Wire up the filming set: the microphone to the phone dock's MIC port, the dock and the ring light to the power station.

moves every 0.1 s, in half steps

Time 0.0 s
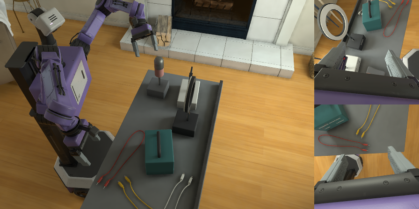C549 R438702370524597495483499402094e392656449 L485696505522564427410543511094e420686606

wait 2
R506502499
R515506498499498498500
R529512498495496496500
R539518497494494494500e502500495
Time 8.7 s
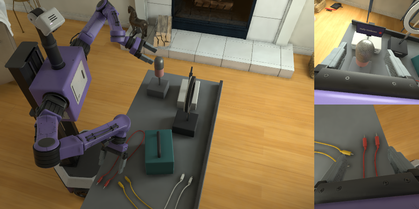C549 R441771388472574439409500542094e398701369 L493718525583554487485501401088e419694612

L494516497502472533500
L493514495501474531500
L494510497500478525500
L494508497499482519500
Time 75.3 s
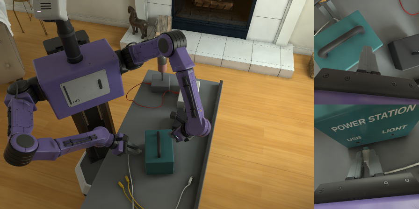C549 R471776415569572508504507400017e383687364 L511747420452578540568505573000e512646453

R507510533484502495500 L482514546520526507500
R504506516492500498500 L486522533516520505500
L491528521511512503500
L496526509
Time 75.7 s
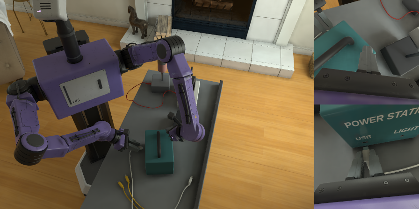C549 R472777420571571503504500400017e388690366 L508751427456571555578500563000e511649448

L497522504
L498516501
L500516500
hold
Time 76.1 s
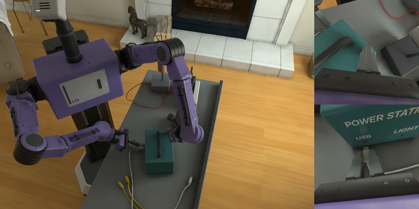C549 R472777420571571503504500400017e388690366 L508753427457571555578500562000e511650447

hold
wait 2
R503502498
R505502497
hold
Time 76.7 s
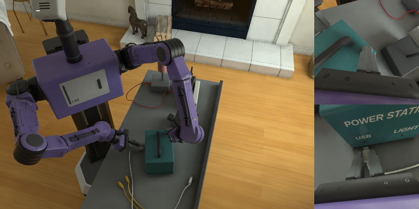C549 R472777420571571503504500400017e388690366 L508753427456571556578500562000e511651447

hold
hold
R512500498
R520500498500500500500 L498518501
R524500498
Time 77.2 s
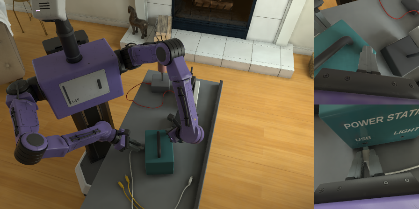C549 R473777420571571503504500400017e389690367 L508753427456571556578499562000e511651447

R522502499
R521502500
R520502498
R522500499
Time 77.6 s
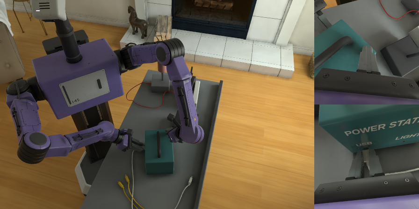C549 R476777420571571503504500400017e391690368 L508753427457571556578499562000e511651447

R526502497501500497500
R529502498500500496500
R531502499
hold
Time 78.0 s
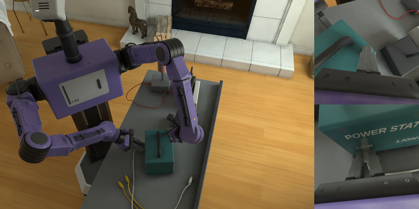C549 R478777420571571503504500400017e392690368 L508753427457571556579499562000e511651447

R526500497
hold
hold
R517500498
R510500497 L498514501
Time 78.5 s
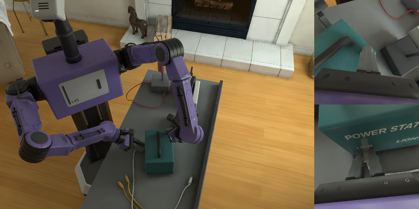C549 R478777420570571503504500400017e393690368 L508753427457571556579499562000e511651447

R505500497
R501500497499500498500
R498500497500500500500
hold
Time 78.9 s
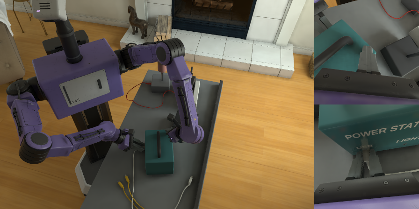C549 R478777420571571503504500400017e392691368 L508753427456571556578500562000e511650447

hold
hold
R502500499 B500500500
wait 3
R502500499500500500514
hold
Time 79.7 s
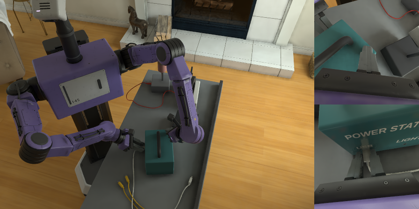C549 R478777420571571503504500400031e392690368 L508753427456571556578500562000e511650447

hold
hold
R496496497 L500506500
R484478495 L503482496499494498500
R474460487505504502500 L509462491500486496500
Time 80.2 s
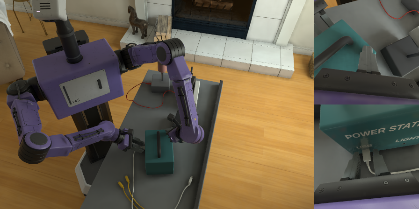C549 R477776419571571503504500400031e391689367 L508752427456571555578500563000e511650448

R468448475515512503500 L515458485500476491500
R470448457524520503500 L517472481499468487500
R473452439529524502500 L522492478501464486500
R481460428531526503505 L527500474501462486515
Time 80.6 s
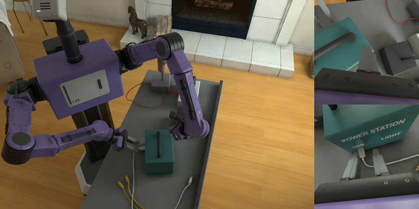C549 R472768414570571504495510401031e379683363 L511746425453574548568495574000e510646451

R482462426533526502500 L527506474501460486500
R486462433530524501500 L525508475501460486500
R487464448525520500500 L523508476501458486500
R490472465518514499500 L523506476501460486500
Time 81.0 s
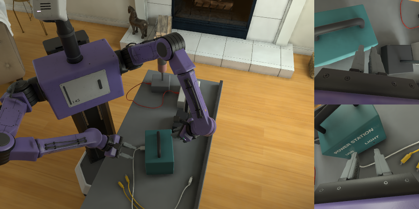C549 R468759400570571507479531407036e366679361 L516748419448578535544489589015e511647451

R494486481 L522508474499458487500
L522508474500460488500
L522510474500460488500
L522512474502460487500
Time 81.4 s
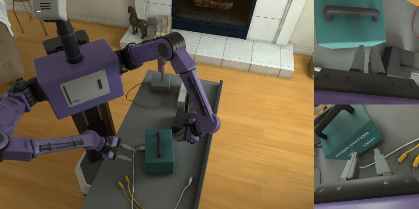C549 R467758398571570508476535409036e363677361 L520749414447582522518486597015e512647451

L520516471501458486500
L518518471501458486500
L520520471499458487500
L520520471500460488500
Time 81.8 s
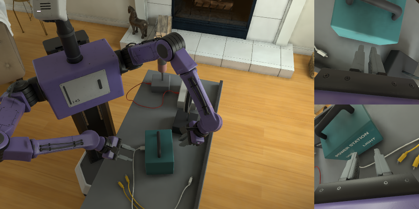C549 R467758398571570508476535409036e363678361 L524752409450586509491484598015e511647451

L520522471500460488500
L520524471501460486500
L520526471501458486500
R500500500 L519526469499460487500
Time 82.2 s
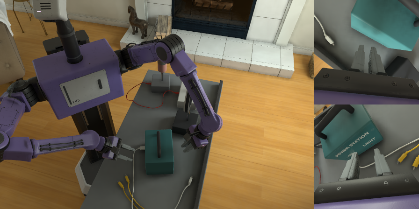C549 R467758398571570508476535409036e363678361 L528756404457590498465485592015e510648449

L518526471499460487500
L520526471498460485500
L518528471501458486500
L519528469501460486500
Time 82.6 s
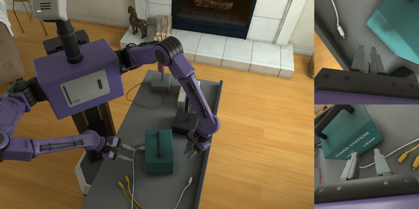C549 R467758398571570508476535409036e363678361 L531761398466593488441489580015e508649446

L518528470501460486500
L519526469503460485500
L518526471503460485500
L518526471504460486500
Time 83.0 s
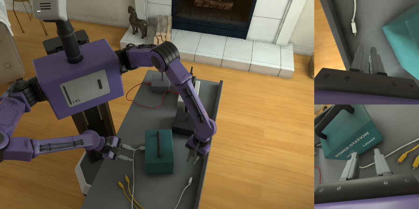C549 R467758398571570508476535409036e363678361 L535766393479596483422494562015e505651441

L517526472504462486500
L516524475505466488500
L513520479503472489500
L510514485502480492500
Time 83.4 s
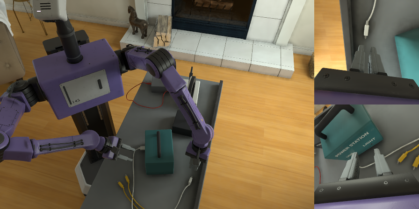C549 R467758398571570508476535409036e363678361 L538771388490598482410499544015e500655435

hold
L501502497502496499500
hold
hold
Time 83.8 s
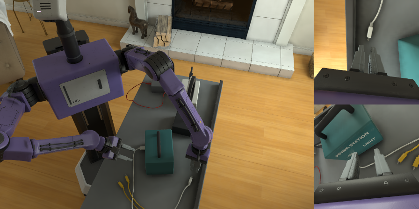C549 R467758398571570508476535409036e363678361 L538772387493598482408500539015e499656434

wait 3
R498500501
R497500502
hold
hold
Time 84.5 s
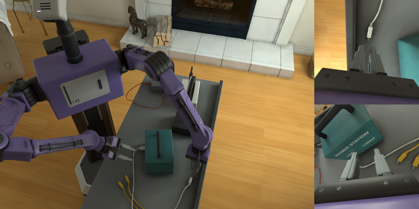C549 R467758398571570508476535409036e363678361 L538772387493598483408500539015e499656434

hold
L496520497
L494540494
L493554492500502500500
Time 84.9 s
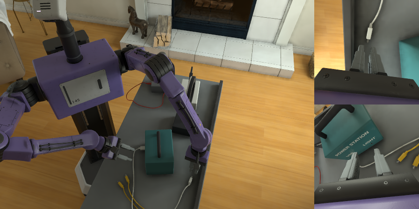C549 R467758398571570508476535409036e363678361 L538776386492598483408500539015e500658433

L494554490
L495544491
L497532495
L499516498
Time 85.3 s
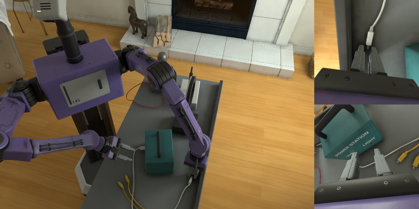C549 R467758398571570508476535409036e363678361 L537783385492598483408500540015e501665430

hold
hold
L500500500500500500485
L500500500
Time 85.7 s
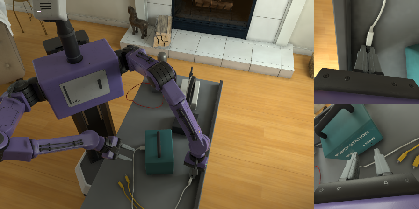C549 R467758398571570508476535409036e363678361 L537784385492598483408500540004e502665430

hold
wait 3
R486488483502500499500 L497478499500502500500
R469474465503500498500 L494454494498506501500
R450460443505500497500 L482434480496516500500
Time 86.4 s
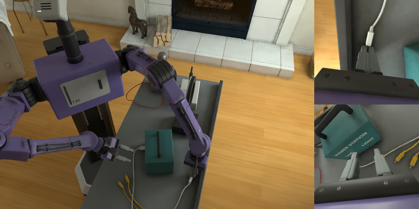C549 R465756395571570509476536410036e359675361 L537781384492598482409500541003e501663431

R437452432507500496500 L466430468494528501500
R431446424507502496500 L449442457492538502500
R428444423507506496500 L436454451492542502500
R426442424504510495500 L423468447493544499500
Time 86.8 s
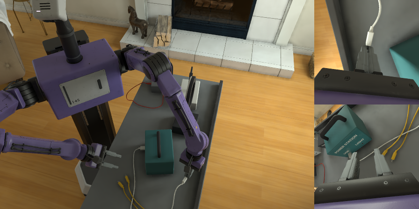C549 R453747383573567511476540412036e346659368 L529770378487597480419501559003e498656433

R424442428502514495500 L414474447492544498500
R425442430500516496500e455416575 L402480451491544496500
R428444437500516496500e457432572 L396484457490542494500
R441452448500514496500e466448562 L393486463487542493500
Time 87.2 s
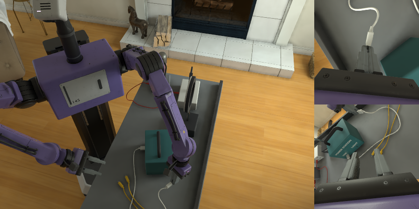C549 R439736370576564504469542415036e337644381 L512766368484596479438507579003e491653431

R455460461500512496500 L394490474487542493500
R476476477 L396490486486542492500
L396490498485542490500
L398488511484540491500
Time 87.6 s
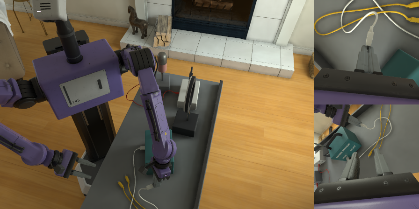C549 R433731365578563500466543416036e334639388 L492764365484595475462517591003e484649432

L400486521482540492500
L402484534482538492500
L402482543482540492500
L404480549482540492500
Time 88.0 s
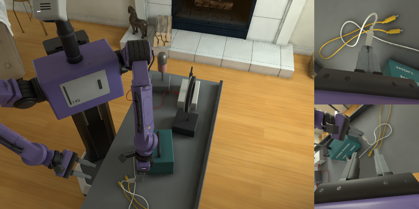C549 R433731365578563500466543416036e334639388 L474761371482593468487530595003e481642437

L403480552480538493500
L406480554481536495500
L413482553482534496500
L427484545483530498500
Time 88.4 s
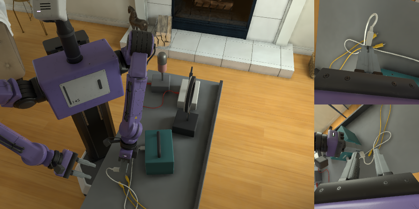C549 R433731365578563500466543416036e334639388 L457758380478590461510541590003e484637443

L442488536486524499500
R500500500 L466492521
hold
L496500500500502500500
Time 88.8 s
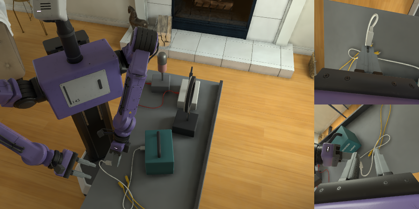C549 R433731365578563500466543416036e334639388 L449756385475587458520547586003e487636445

L500500500
L500500500
B499500501
B492500509
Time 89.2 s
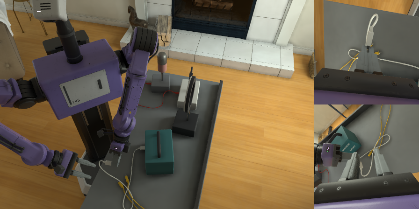C549 R433731365578563500466543416036e334639388 L449756385475587458521547586003e487636445

B479500525
R500498504 L500498504 B465499543
B453498557
R500494512 L500494512 B446497566
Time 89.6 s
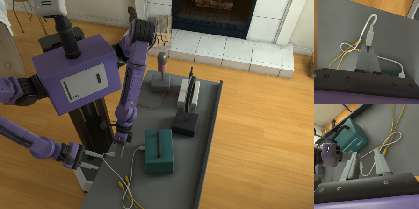C549 R439731379577563509475543413036e338639391 L453756401479587456511547588003e483636465

B443497569
L500500500 B446497565
B453498556
B465498542
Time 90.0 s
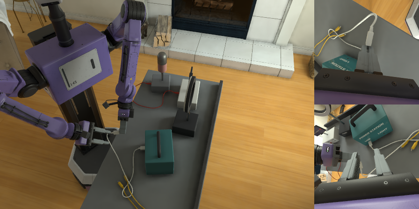C549 R444731407574563523492542410036e343639399 L454756431488587452495547588003e473636498

B479499525
L502502495 B494500511
R502504492 B505500512
R502504492 B513500527
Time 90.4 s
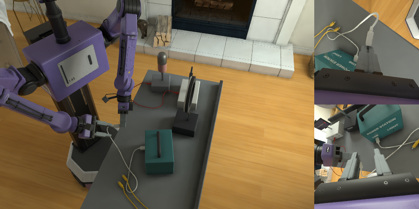C549 R445731413573563526496542409036e345639400 L454756437490587452490547588003e469636506

L503502498501500502500 B519500546
R506500503 B524501560
B528501570
B530502576
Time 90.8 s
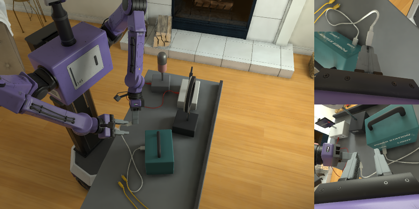C549 R467731418568563537510542410036e369639390 L471756443497587451477547585003e476636514

L502500499 B531502577
B530502576
B528502569
R497498504 B525501561
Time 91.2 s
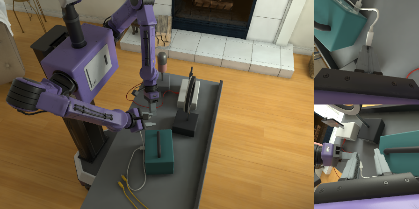C549 R494731430559563551529543414036e403639383 L493756456507587452459547579003e482636526

B520501547
B513501532
B506500516
R494498497 L494498497
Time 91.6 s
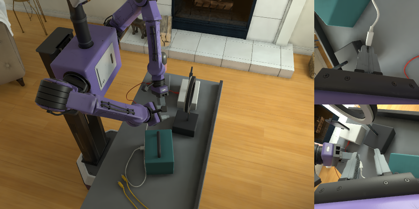C549 R506731439553563557537543418036e421639382 L503756464512587453451547574003e484636533

hold
hold
hold
hold
